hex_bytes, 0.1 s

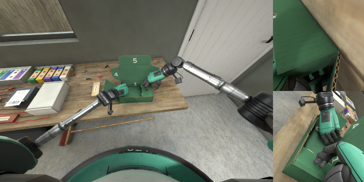R 95 461 378, -6 100 1, -100 -6 -1, 38, tips 15 21 124, 23 74 125, 6 73 125, -9 40 66, -21 39 59. L -106 515 425, -23 53 82, -97 -12 -20, 0, tips 16 -35 106, 20 -49 106, 7 -46 64, -10 -44 56, -22 -42 51. Base. Head 1 50. Camera 534, 0 79 61, 100 0 0

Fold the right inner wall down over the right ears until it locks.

7F97EB82C85F7A980B99B800800800800800800800800800800800800800800800800800800800800800FFF800800800800800800800800800800800800800800800800800800800800
